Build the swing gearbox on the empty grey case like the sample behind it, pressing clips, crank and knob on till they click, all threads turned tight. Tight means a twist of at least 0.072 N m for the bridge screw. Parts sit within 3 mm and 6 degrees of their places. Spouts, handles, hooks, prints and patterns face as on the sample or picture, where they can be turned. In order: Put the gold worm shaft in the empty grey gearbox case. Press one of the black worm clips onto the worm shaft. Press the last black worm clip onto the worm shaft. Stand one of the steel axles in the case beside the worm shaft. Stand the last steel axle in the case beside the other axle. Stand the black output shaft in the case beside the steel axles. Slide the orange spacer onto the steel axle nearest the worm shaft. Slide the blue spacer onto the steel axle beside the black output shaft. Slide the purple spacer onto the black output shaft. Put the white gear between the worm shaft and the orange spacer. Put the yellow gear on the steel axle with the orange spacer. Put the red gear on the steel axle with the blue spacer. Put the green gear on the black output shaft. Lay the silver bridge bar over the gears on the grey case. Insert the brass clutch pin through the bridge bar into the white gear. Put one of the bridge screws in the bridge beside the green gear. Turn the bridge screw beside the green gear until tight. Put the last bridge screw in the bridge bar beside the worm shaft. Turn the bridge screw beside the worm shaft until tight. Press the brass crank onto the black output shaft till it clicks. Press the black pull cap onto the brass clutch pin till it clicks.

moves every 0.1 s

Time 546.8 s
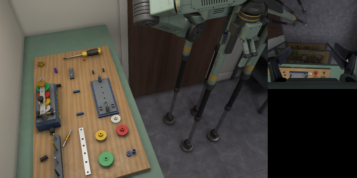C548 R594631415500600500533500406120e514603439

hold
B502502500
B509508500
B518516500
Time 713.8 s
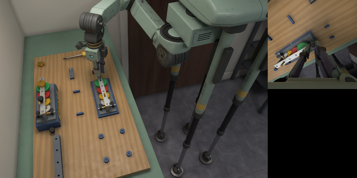C548 R464672435500600501516499599014e499627516

R500500501500438500500e500501500
R500500501500438500500e502499501
R500500501500438500500e501501501
R499500501500438500500e500501500
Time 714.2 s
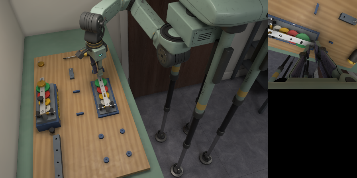C548 R464672435500600500433500574014e499628516

R499500501500437499500e501498500
R499500501500437500500e502497500
R499500500500438500500e501498500
R499500500500437500500e500499499
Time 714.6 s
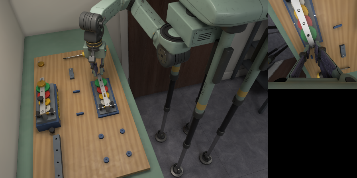C548 R463672435500600500400500494014e500627516

R499500500500438500500e497503498
R499500499500438500500e498501499
R499500499500438500500e499498499
R499500499500438500500e499499499
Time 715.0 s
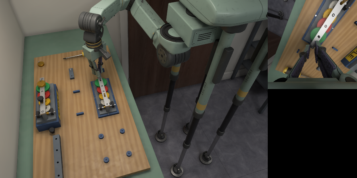C548 R463672435500600500443500418014e499627516

R499500499500438500500e499499499
R499501499500438500500e497504499
R497501498500439500500e497500498
R497500498500447500500e495503497
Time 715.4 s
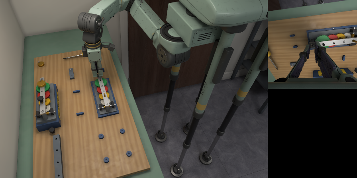C548 R462672434500600500517500402014e498628516

R498500498501461500500
R500500499500478500500
R500500499500491500500
hold
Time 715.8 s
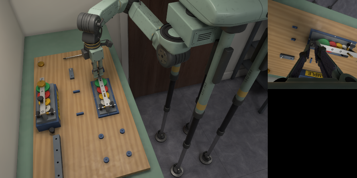C548 R462672434500600500554500416014e496631515

hold
hold
R501502501500500500493
R501503501500504500500
R500502502500525500500
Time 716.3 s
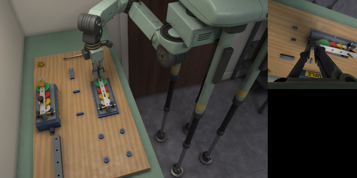C548 R462673434500600500553500415011e496631515

R499501503500548500500e513477501
R499501504500560500497
R500502505500562500500
R501502504500562500500e513482500
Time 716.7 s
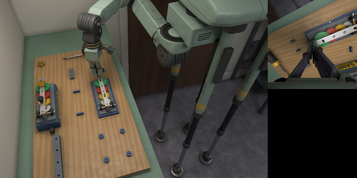C548 R462673435500600500478500402000e502621515

R501502504501562500507e510487500
R502502503500563500500e505496500
R503502502500563500497e503502502
R503502502500561500500e504498501
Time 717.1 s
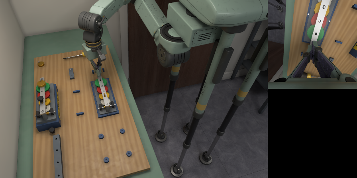C548 R462673436500600500416500447000e505618516

R503502501501563500500e502498501
R503502500501563500500e503494499
R503502499500562500500e503497500
R503502498500561500500e500501500
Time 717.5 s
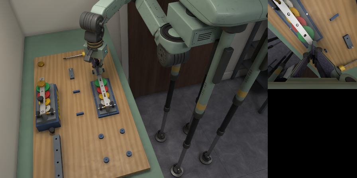C548 R464673436500600500410500543000e506616516

R502502498500562500500e499500500
R502502497500562500500e499498499
R501502497500562500500e497501499
R501502496500562500504e494506499
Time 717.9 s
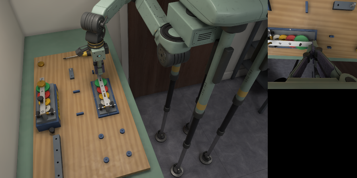C548 R465673435500600500478500597000e506616515

R500502496500562500497e495503499
R499502497500562500505e496501498
R498502497500563500500e495502498
R497502497500563500500e492508499
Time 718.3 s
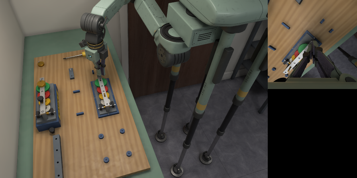C548 R464673434500600500562500578000e504617515

R497502497500560500500e496500498
R497502498500546500500
R498502499500530500508
R499502499500515500500
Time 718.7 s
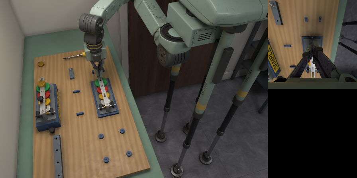C548 R464673433500600501597500522004e504614514

R499502500500506500500
hold
R500502500499496500500
R500501502499475500500
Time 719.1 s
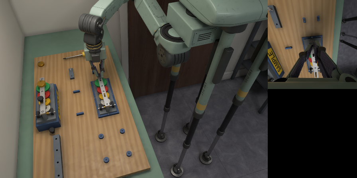C548 R463673433500600501598500519013e505613513

R500501503500452500500e490528508
R500501503500439500500
R501502502500437500500
R501501502500437500500e492520502
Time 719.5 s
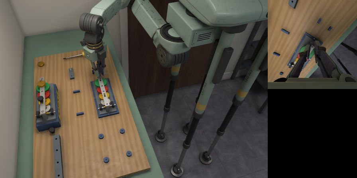C548 R464673434500600500557500582014e500626516

R501500501500438500500e495512501
R500499501501438500500e499501500
R500500501500438500500e502497500
R499500502500438500500e501502501
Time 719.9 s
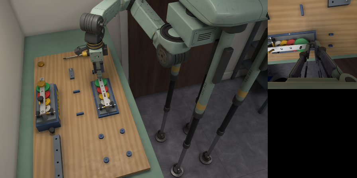C548 R464673435500600500471500596014e500627516

R499500501500439500500e501501501
R499501501500438500500e501498499
R499500501500437500500e500499499
R499500501500438500500e500499499
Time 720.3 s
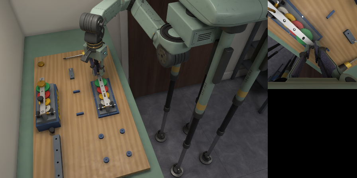C548 R463673435500600500407500538014e500628517

R498500500500437500500e499499499
R498500500500439500500e499500499
R499500499500439500500e499499499
R499500499500438500500e497502498
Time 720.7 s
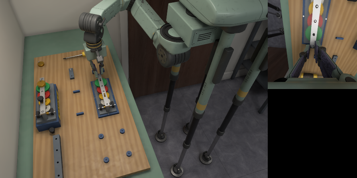C548 R463673435500600500408500462014e500628516

R499500499500437500500e499499499
R499500499500438500500e497504499
R499500499500438500500e498500498
R498501498500438500500e500495498
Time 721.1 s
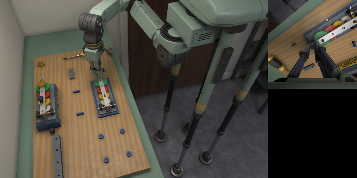C548 R462673435500600500484500401014e499629516

R497501497501440500500e496498497
R498500497500454500500
R499500498500469500486
R500500500500485500500
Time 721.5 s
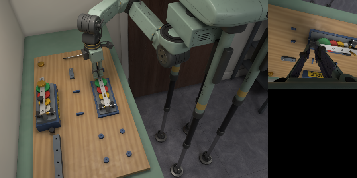C548 R461673434500600500550500413013e496631515

hold
hold
hold
hold
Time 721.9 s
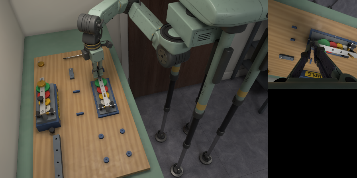C548 R462673434500600500553500415008e496631515

hold
hold
R500500501500504500500
R500500502500523500500e507486500
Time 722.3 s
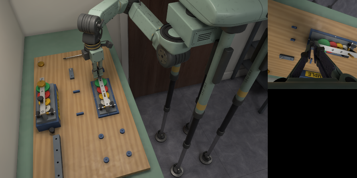C548 R462673434500600500552500414008e496631515

R499500503500545500500
R500500504500557500500
R500500504500560500500
R501500504500560500500e513477497
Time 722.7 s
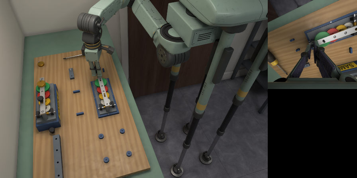C548 R461673435499600500481500402008e502621516

R502500503500560500500e509487499
R503500503500559500500e503500501
R503500502500559500500e503500501
R503500501500558500500e503498501
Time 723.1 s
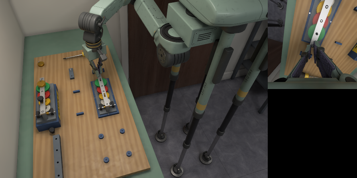C548 R462673436499600500413500450008e505619516

R503500501500559500500e502499501
R503500500500559500500e502498500
R503500499500558500500e501500501
R503500498500559500500e500500500
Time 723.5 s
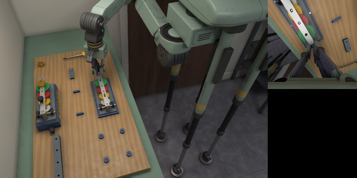C548 R464673436500600501405500532008e506618516

R503500498500560500500e500498499
R502500497500559500500e499500500
R501500497500559500500e497502500
R500500497500558500500e497501499
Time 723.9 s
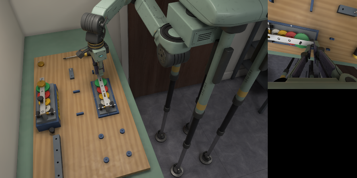C548 R465673435500600500463500593008e505618516

R500500496500559501500e497501499
R499500496500559501500e495504499
R498500497500561500500e497497497
R497500497500560500500e497498498
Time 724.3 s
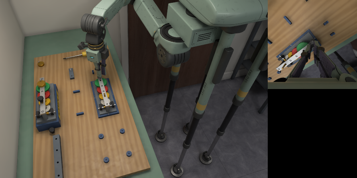C548 R465673434500600500547500588008e504618515

R497500498500558501500e496502499
R497500499500559501500e499498498
R497500499500557500500
R497500500500544500500e505486496
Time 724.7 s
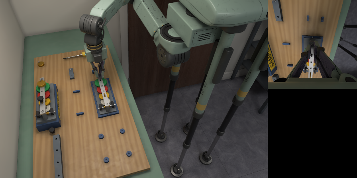C548 R464673433500600500597500525008e503616514

R498500500500531500500e498501500
R499500501500515500500
R500500501500505500500e498505501
hold
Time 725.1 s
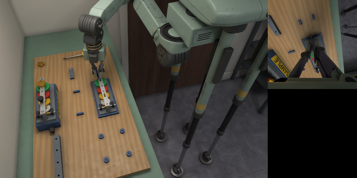C548 R463674433500600500600500496008e503616514

hold
R500500501500508500500
R499500501500515500500
R499500501500512500500
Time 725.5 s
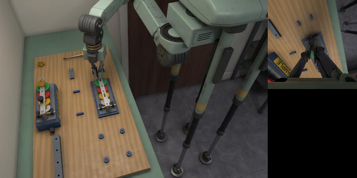C548 R463674433500600500599500486008e504615514

hold
hold
R500500500501500500510
R500500500501500500506
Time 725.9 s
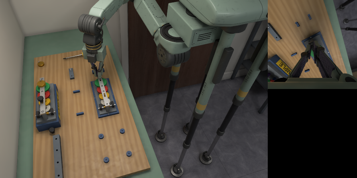C548 R463674433500600500598500481008e504614513

R500500501500500500500
hold
R500500500500498500500
R501500499500487500500
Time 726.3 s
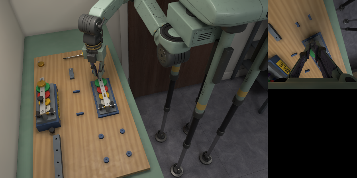C548 R463673433500600500598500482014e504614513

R502500499500477500500
R502500500500477500500
R501500500500484500486
R500500500500492500500
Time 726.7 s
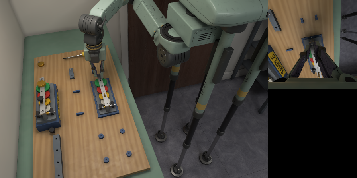C548 R463673433500600500600500508014e502618514

hold
hold
hold
hold
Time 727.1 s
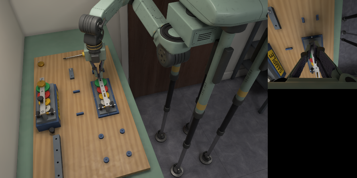C548 R463673433500600500599500513008e502618514

hold
hold
R500500500500502500500e499502500
R499500500500513500500e501497499
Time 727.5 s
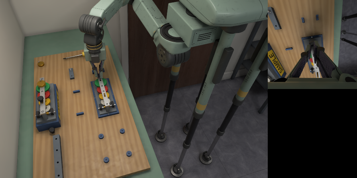C548 R463673433500600500599500512008e502618514

R499500500500523500500
R499500500500522500500
R499500500500515500500
R500500500500508500500
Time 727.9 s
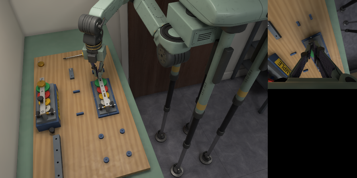C548 R463673433500600500599500485008e504614513

R500500500
hold
hold
R500500500500500500510
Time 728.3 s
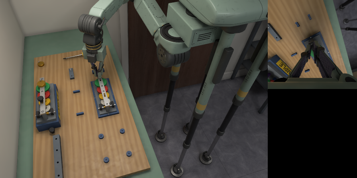C548 R463673433500600500598500481008e504614513

R500500500500500500506
hold
hold
R501500501500487500500
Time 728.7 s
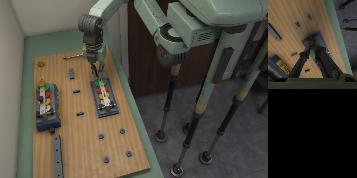C548 R463673433500600500598500482014e504614513

R502499503500465500500
R502499504500450500500e490529507
R501500503500444500500
R502501500500442500500
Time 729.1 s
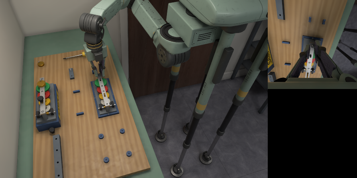C548 R463673434500600500586500551014e501624516

R504501499501444500500e493514501
R504500499501451500500e497505500
R502500500500463500500e498505500
R501501501500479500486
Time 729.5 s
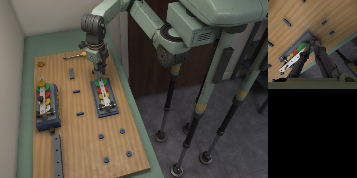C548 R465673434500600500539500592014e498629516

R500501501500491500500
R500500500
hold
hold
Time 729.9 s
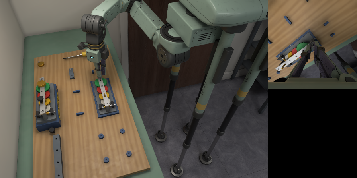C548 R465674434500600500536500593008e498630516

hold
hold
hold
R500499499500512500500
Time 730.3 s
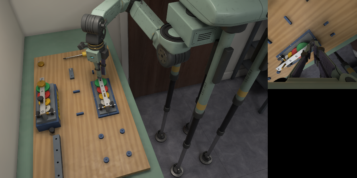C548 R465674434500600500537500593007e498630516

R499499498500534500500
R498499498500550500500
R498499498500556500500
R497499498500558500500e511471494
